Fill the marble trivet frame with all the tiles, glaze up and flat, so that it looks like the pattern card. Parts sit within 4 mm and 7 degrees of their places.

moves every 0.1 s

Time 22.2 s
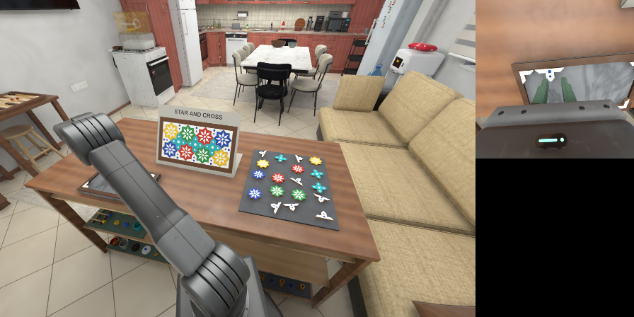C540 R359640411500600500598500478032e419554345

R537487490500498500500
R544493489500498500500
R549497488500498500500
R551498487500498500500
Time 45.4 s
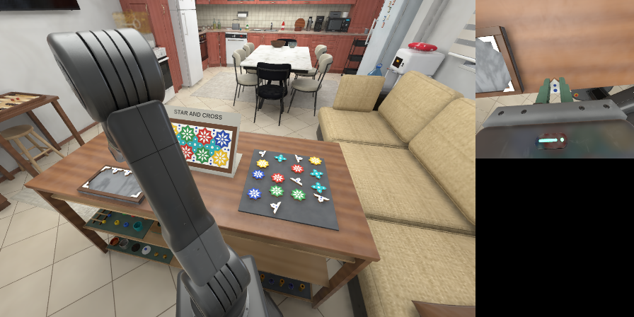C540 R426637376501600500597499477018e460514320

R446502507
R447504507
R447507507
R449509507
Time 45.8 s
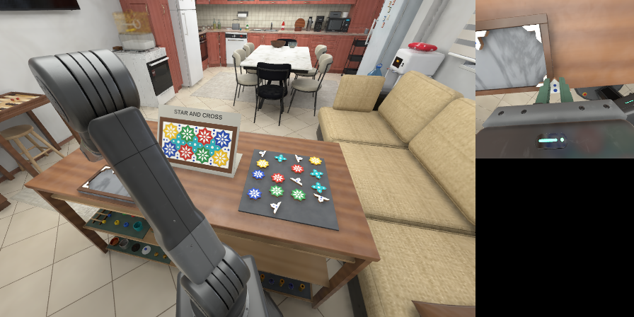C540 R402639379500600500598500478018e447521324

R455511506500499500500
R463511505
R474509503
R483506501
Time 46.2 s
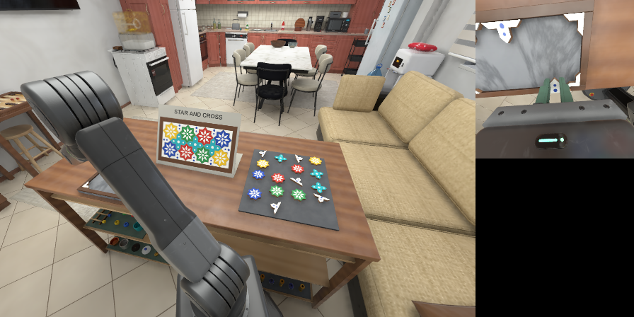C540 R385644382501600500598499479018e435529328

R492502500
R499501500
R501499500
hold
hold
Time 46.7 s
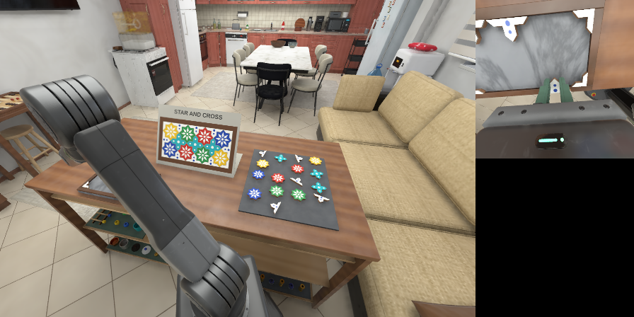C540 R383645382500600500598499479018e434530328

hold
R502499499
R503498499
hold
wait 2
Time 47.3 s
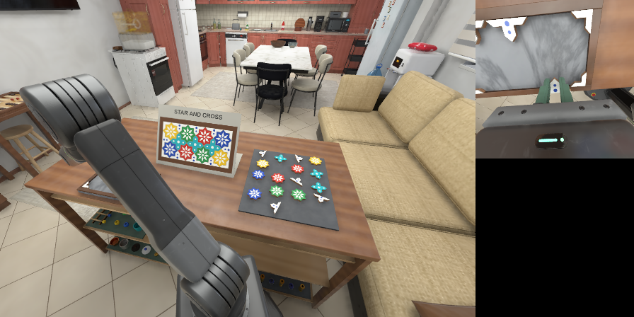C540 R383645382500600500598500479018e434530328

R501503500
R502507500499501500500
R502508500
R501506500
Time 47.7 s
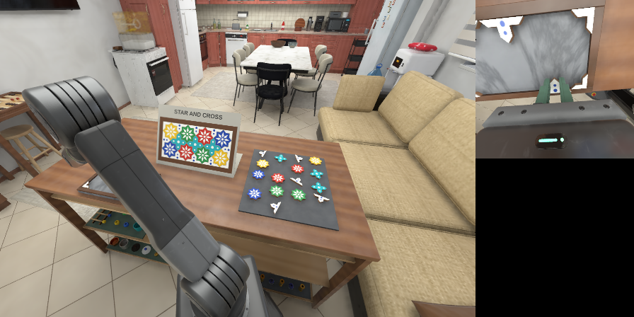C540 R384647382501600499598499478018e433531329

R501505499
R501504499
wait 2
R501500500500500500510
R501500500500500500508
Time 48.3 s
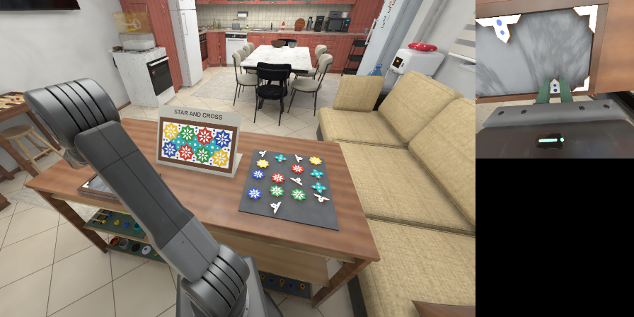C540 R384649382501600499598499478018e432532330

hold
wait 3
R501499499
hold
hold
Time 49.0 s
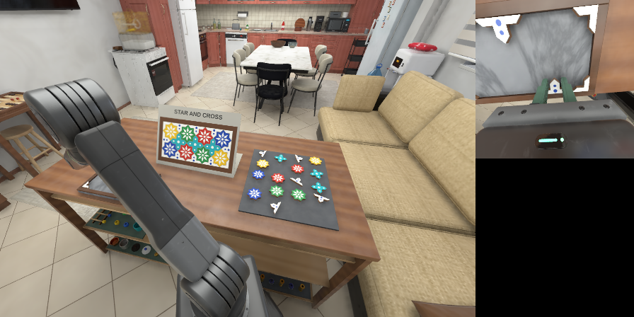C540 R384649382501600499598499478026e432532330

R501490499
R502481499500499501508
R510476498500497501500
R519476498500494500500
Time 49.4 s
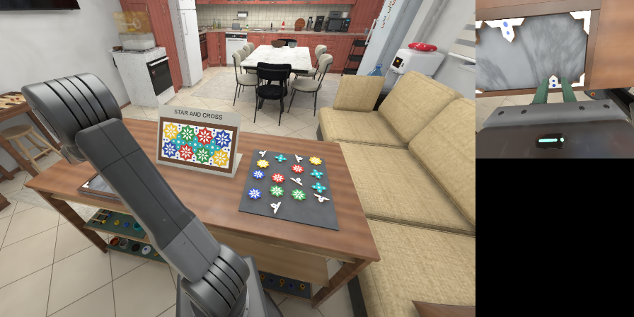C540 R385643382500600499598500480026e436528328

R530481497500491500500
R539487495500489500500
R547493494500489500500
R552497494500489500500
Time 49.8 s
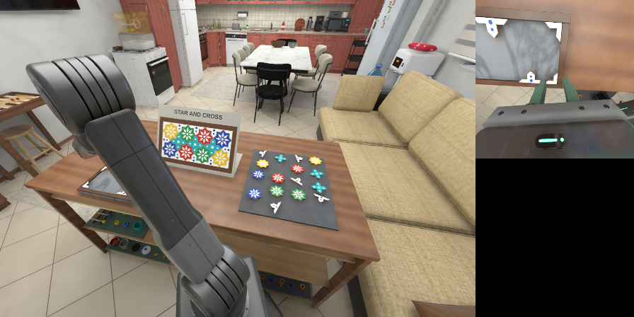C540 R401637380500600499600500495034e447521324

R554499494500489500500
R554499493500489500500
R554499493500489499500
R554499494500488499500
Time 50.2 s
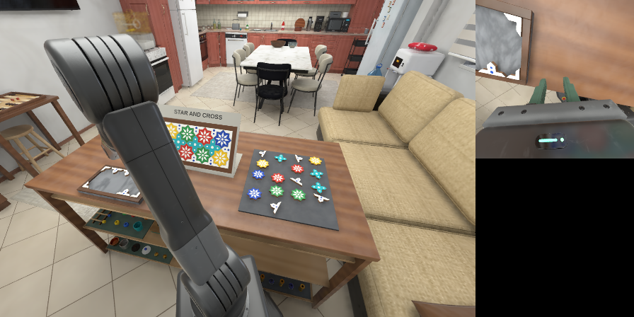C540 R425637377500600499599500512034e460514321

R554500494500488500500
R554500494500489500500
R554499494501489499500
R553499494501489499500
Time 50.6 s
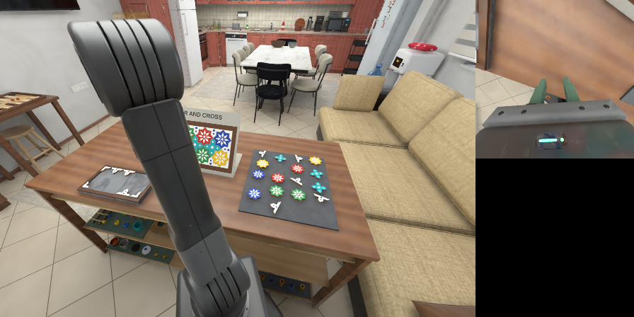C540 R449637375500600499595501530034e471510317

R553499493500489500500
R554500494500489500500
R554500494500489499500
R553499494500489499500
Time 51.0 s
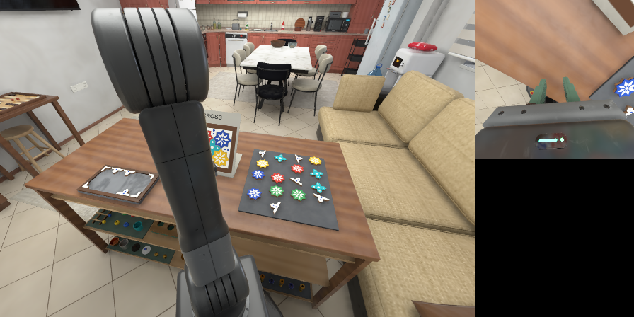C540 R472637372499600499589501546034e481508313

R553499494500489499500
R554500495500488499500
R554500495500488499500
R554500495500489499500
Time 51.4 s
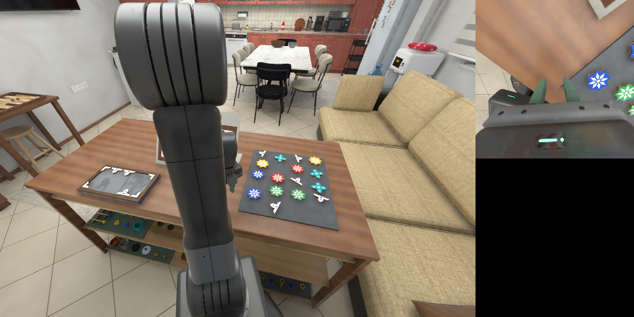C540 R496637369499600499579501561034e488507311

R554502494500489499500
R554504494501489499500
R553507495501489499500
R552510495500489499500
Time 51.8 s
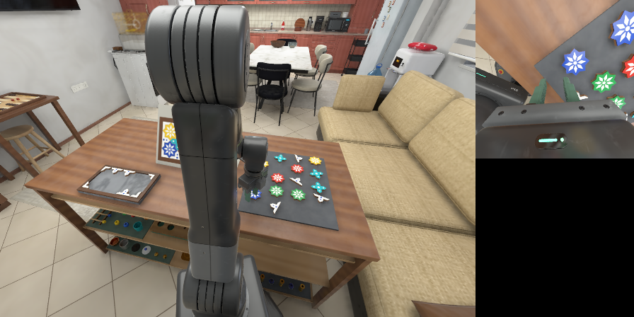C540 R519639367499600500567501574034e495508315

R547511496500489499500
R539512497500489499500
R528510498500491499500
R518507499500494499500
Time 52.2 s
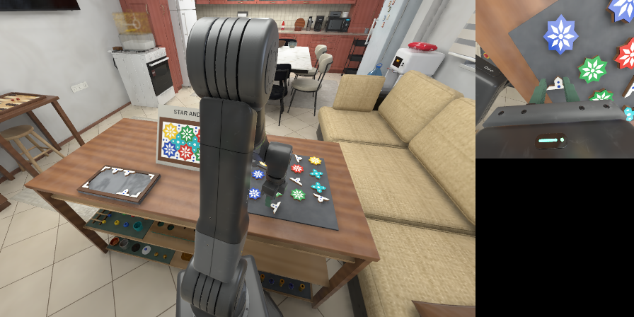C540 R536644365499600500555501584034e503511322

R508504499500497499500
R502501500
R500500500
hold
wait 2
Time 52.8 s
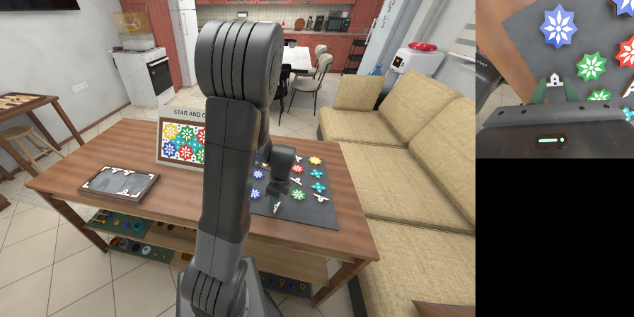C540 R539645365500600500552501585034e504511323

R498500500
hold
hold
hold
R499505500
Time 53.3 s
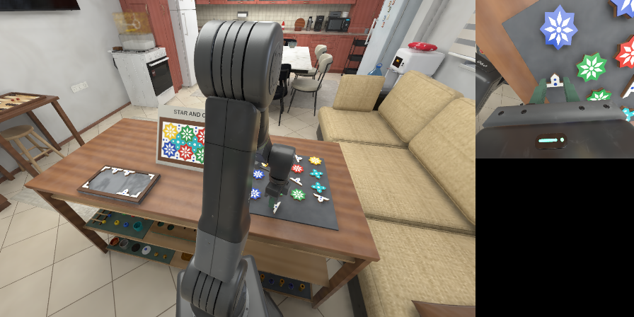C540 R538645365500600500552501585034e504511323

R499510500
R499511500
R499510499
R500508500
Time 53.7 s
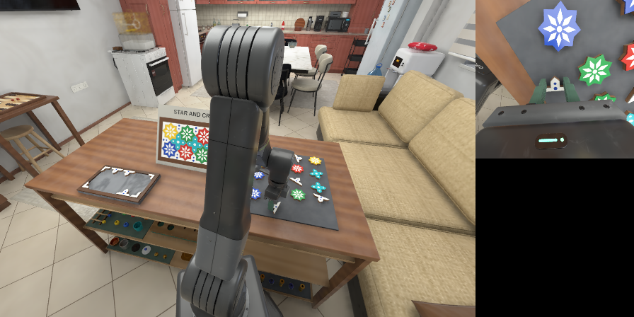C540 R538650365500600500552501585034e506513328

R500504500
hold
R499500499
R499500500500500500475
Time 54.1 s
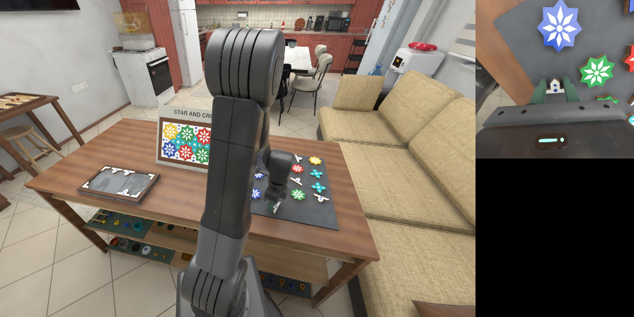C540 R538651365500600500553501585034e506513329

hold
hold
R500500499
hold
hold
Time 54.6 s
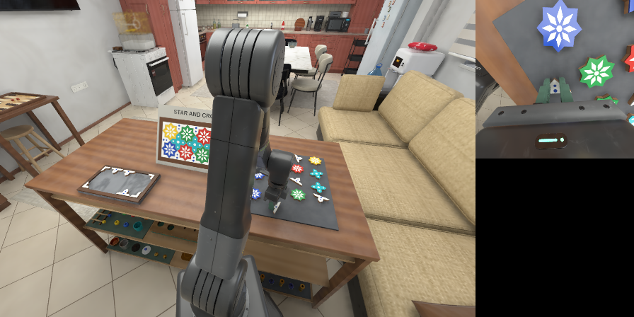C540 R538651365499600499553501585018e506514329

hold
hold
R500491499
R498481499
R491474500500503500500
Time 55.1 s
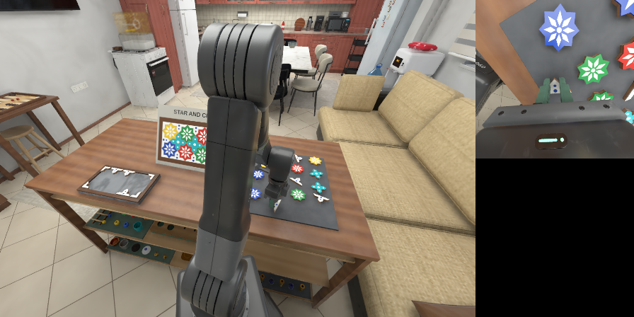C540 R537646365500600500553501585018e505512325

R482473502500506500500
R471477503500507500500
R462484504500509500500
R455492505500510500500
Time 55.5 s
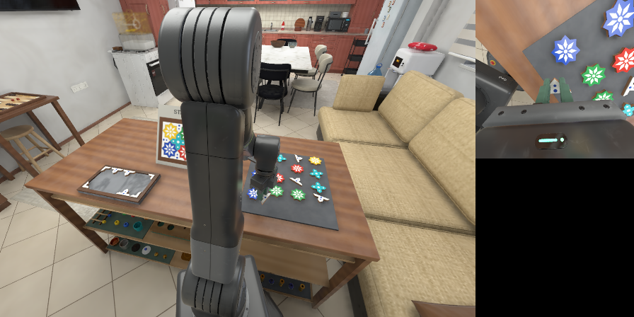C540 R524637367500600500563500577018e497508315

R451498505500510501500
R449500506500510501500
R448500506500510501500
R448500506500510501500
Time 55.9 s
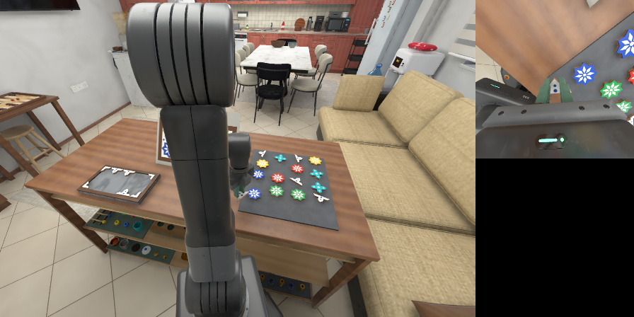C540 R501637369501600499574500567018e490507312

R448500506501510501500
R448501506501510501500
R448501506500510501500
R448500506500510501500
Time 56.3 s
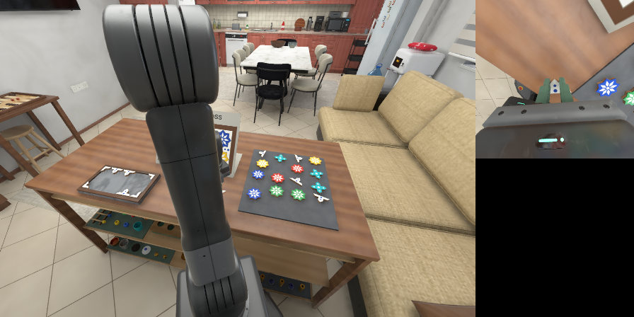C540 R479637372501600500584499555018e483508312

R448500506500510501500
R448500506500510501500
R448500507500510501500
R448500507500510501500
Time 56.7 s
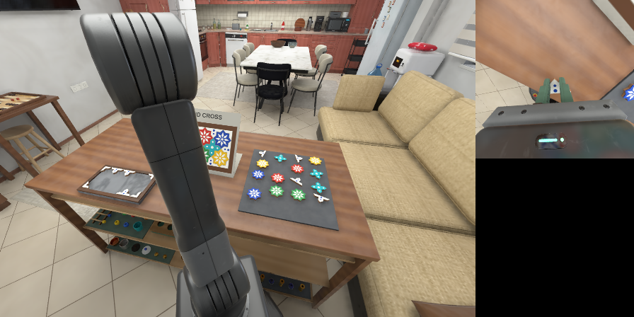C540 R456637375501600500591499541018e475509315

R448500506500510501500
R448500506500510501500
R449500506500510501500
R449501507500510501500
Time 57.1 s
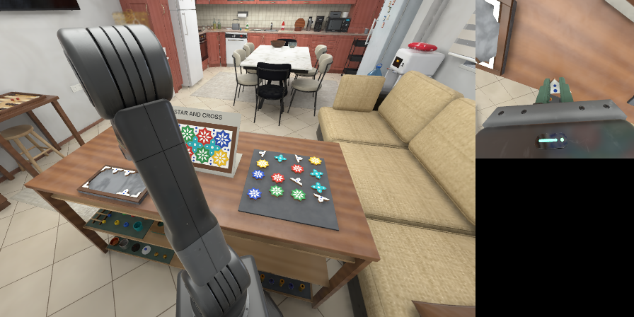C540 R433637378500600500596500527018e465512319

R448500506500510501500
R448500506500510501500
R449500506500509501500
R450500506500509501500
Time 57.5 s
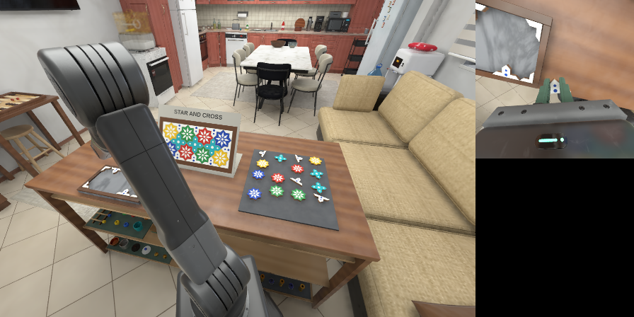C540 R410637380500600500599500512018e453517323

R450500506500510501500
R449502506500510501500
R449504506500510500500
R450507505500510500500
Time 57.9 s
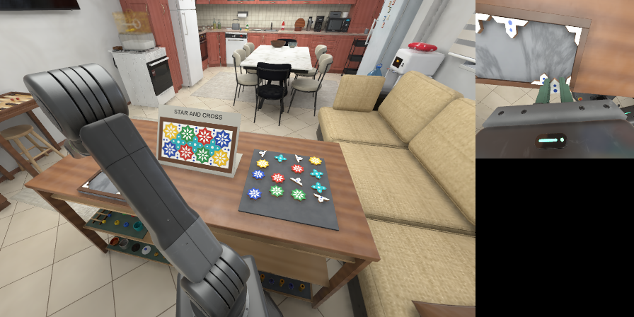C540 R388639383501600500600499496018e440525327

R452509505501510501500
R458510505501510501500
R465510504500509501500
R475509502500507501500
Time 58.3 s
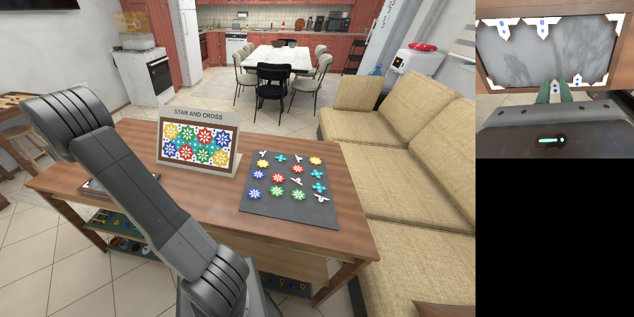C540 R370644385500600500598500482018e428535330

R484507501500505501500
R493503501
hold
hold
hold
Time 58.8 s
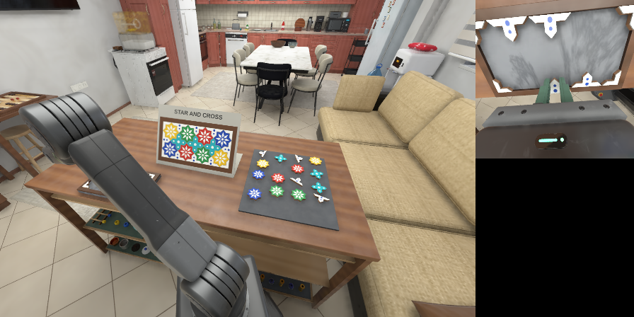C540 R367645386500600500598500479018e425538331

hold
hold
R501498499
R502498499
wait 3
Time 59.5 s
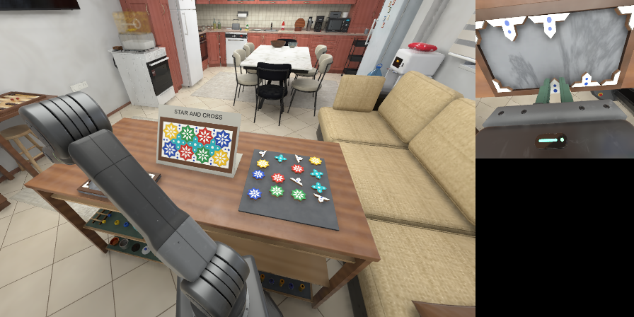C540 R367645386500600500598500479018e425538331

R501502500500501500500
R502506500
R502507500
R501506500
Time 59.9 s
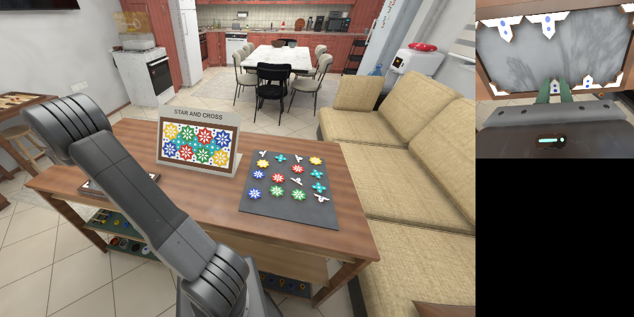C540 R367648386500600500598500478018e424539331

R501505500
R501504499
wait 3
R501499499500500500510
R501499499500500500508
hold
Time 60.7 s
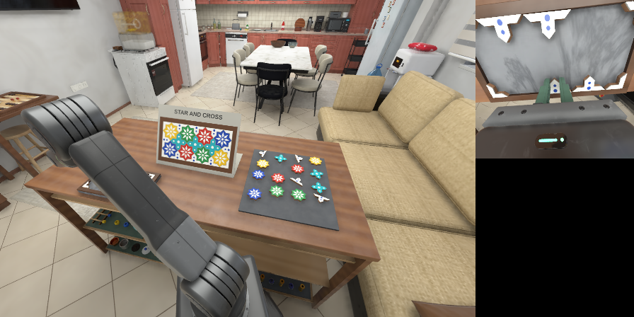C540 R367649386500600500598500478018e424540332

hold
hold
hold
R501499500
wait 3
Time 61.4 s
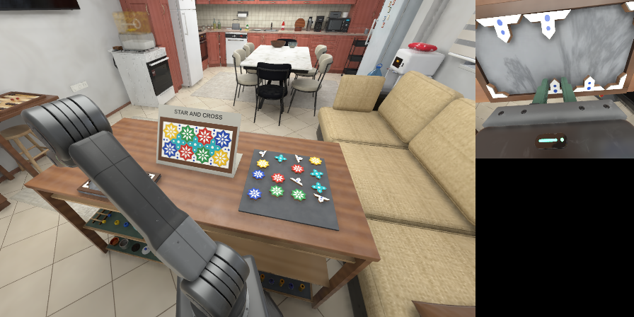C540 R367649386500600500598500478026e424540332

R501491499
R502482499500500500508
R509476499500501500500
R519476499
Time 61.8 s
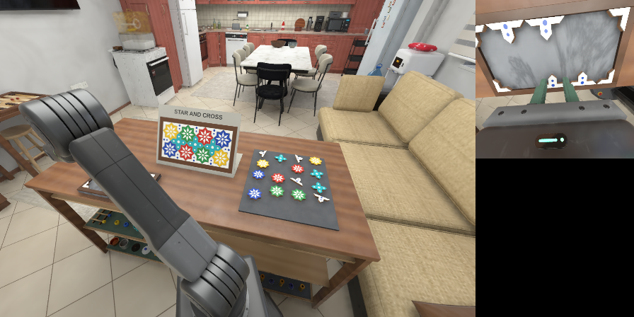C540 R370642386500600500597500477034e427537330

R530481498500501500500
R538487497500502500500
R546493496500502500500
R551497496500502500500
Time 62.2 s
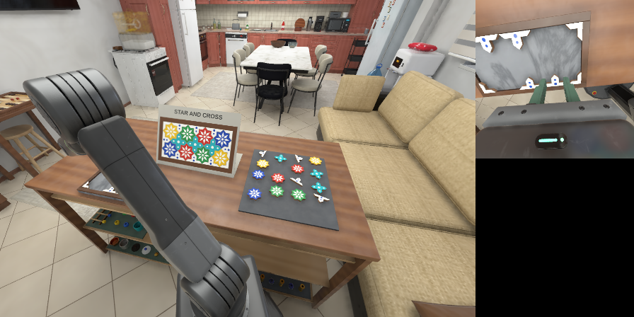C540 R387637385499600500597501475034e437527328

R553499496500502500500
R553499496500502500500
R553499496500502500500
R553499496500502499500
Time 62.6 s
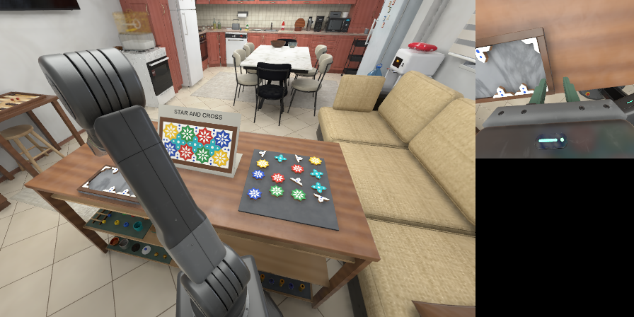C540 R411637383499600500596501472034e450519325

R553499496500502499500
R553499496
R553499496500502500500
R553499496
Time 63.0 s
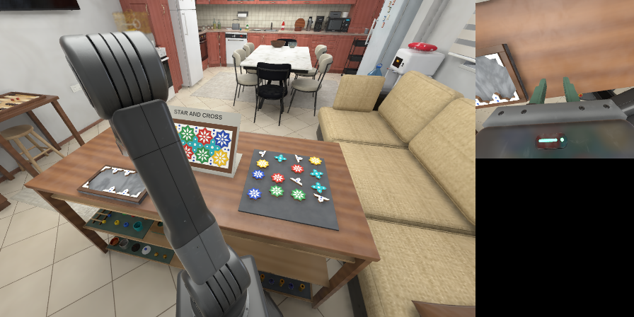C540 R434637382499600500595501469034e462514322

R553499496500502499500
R553500496500502499500
R553500496500502500500
R553499497500502500500
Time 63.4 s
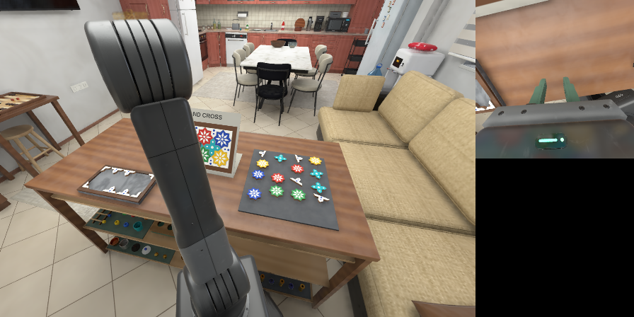C540 R457637380498600500594501466034e473511320

R552499497500502499500
R552499497501502499500
R553500496501502499500
R553500496500502499500
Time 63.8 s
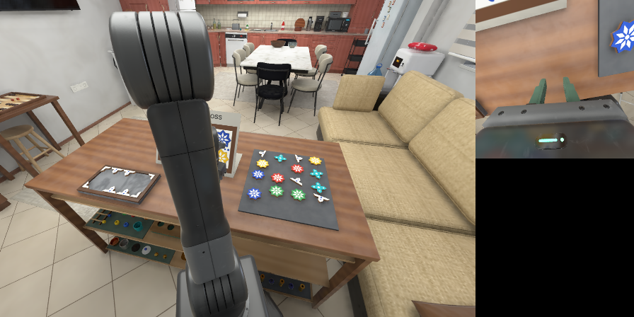C540 R480637378499600500593501463034e482509317

R552499497
R552499497500502499500
R553500497
R553500497500502499500
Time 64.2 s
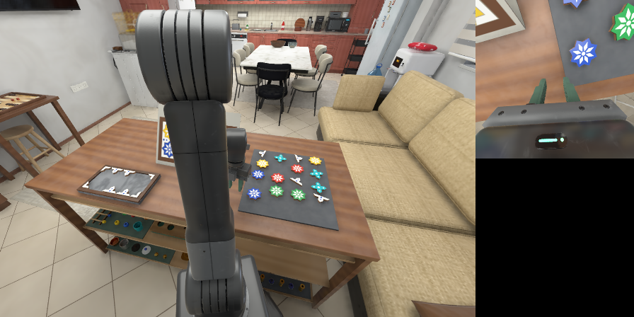C540 R503637377499600500592501461034e489509317

R553499497500502499500
R553499497500502499500
R553500497500502499500
R552500497500502499500
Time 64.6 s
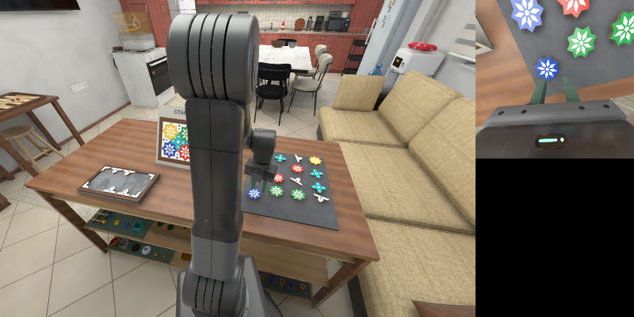C540 R526637375498600501591502458034e497509320

R552500497500502499500
R553499498500502499500
R553499497499502499500
R553500497
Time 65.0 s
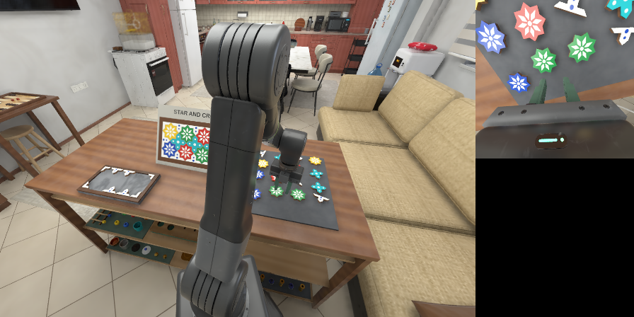C540 R550637374499600500590501456034e506512324

R553502498500502499500
R553505497500502499500
R553507497500502499500
R551509497500502499500
